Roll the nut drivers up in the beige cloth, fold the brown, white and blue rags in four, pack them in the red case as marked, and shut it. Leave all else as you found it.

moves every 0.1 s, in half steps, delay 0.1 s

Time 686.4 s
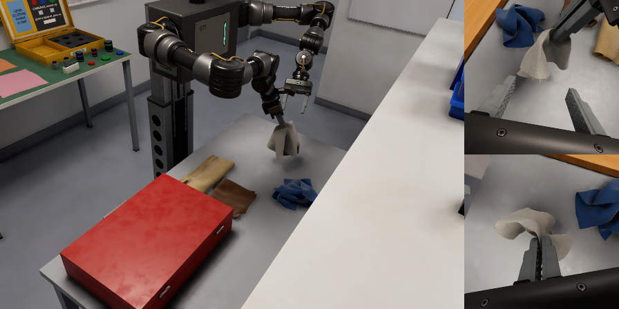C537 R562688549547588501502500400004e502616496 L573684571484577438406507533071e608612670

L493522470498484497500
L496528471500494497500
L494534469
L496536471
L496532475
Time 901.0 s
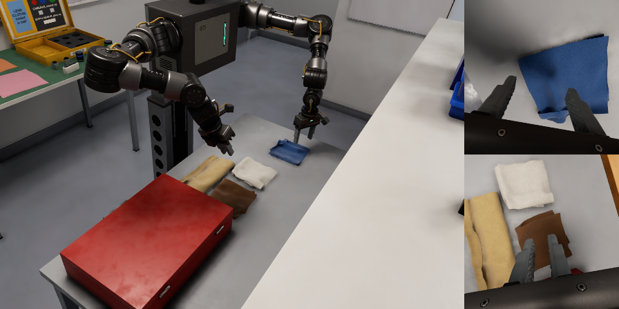C537 R507686497542588520578476442019e421603471 L592722576500600500413500451069e598616625

L524512505500536500500e501508502
L518508501500534500500e502514503
L508504501500522500500e504514505
hold
L500500500
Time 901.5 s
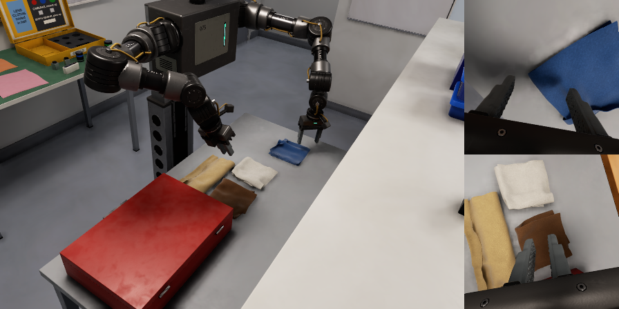C537 R508686497542588520578476442019e421603471 L598725576499600500402500480072e598618625

hold
hold
L500510500498500501500
L498520501500500503500
L500528503498498504500
L498530501498498504500
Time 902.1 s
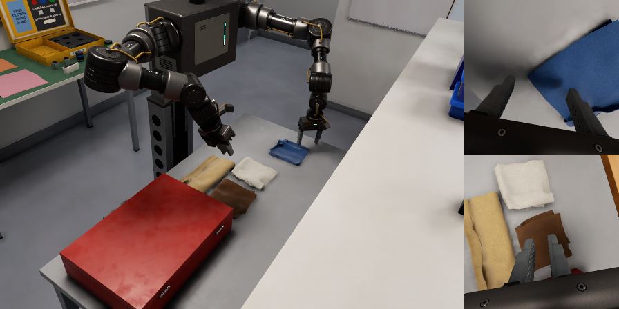C537 R507686497542588520578476442019e421603471 L598727576499600500402499481072e598620625

L498528501498500504500
L497522500499500506500
L500512500500500503500
L502504499
hold
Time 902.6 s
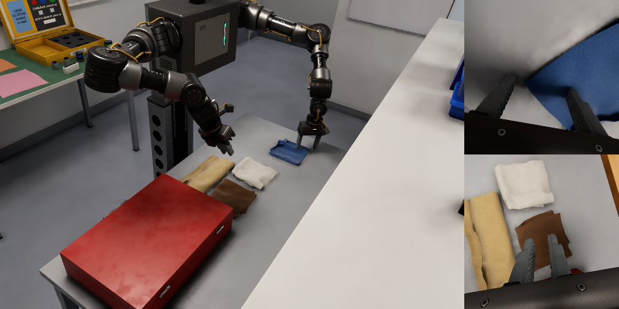C537 R508686497542588520578476442019e421603471 L598733576495600499402495481072e598625625

hold
L498502501
L498504501
L500506500
L500508500
L499510498
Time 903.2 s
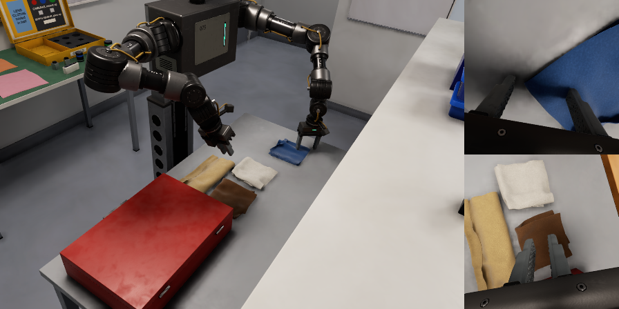C537 R508686497542588520578476442019e421603471 L598733576495600499402495481072e598625625

L499510498
L500508500
L500508500
L500500500
hold
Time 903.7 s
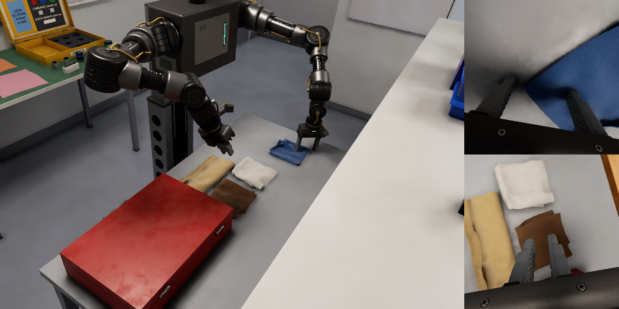C537 R507686497542588520578476442019e421603471 L598735576495600499402495481072e597627625

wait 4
L501500502
L501502502
hold
hold
L498504501500500500493
L497504500
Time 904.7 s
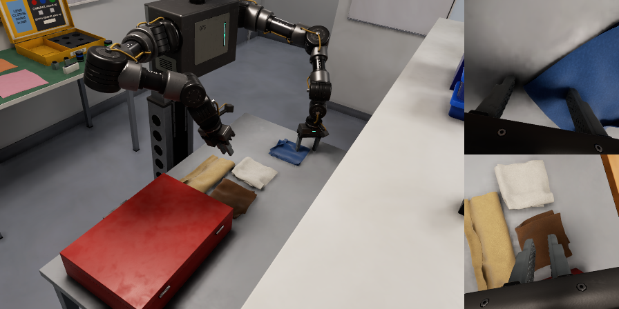C537 R507686497542588520578476442019e421603471 L598735576495600499402495481072e597627625

L494504499500500500486
L489504498
L489502498501500502492
L489502498
L492504499500500500494
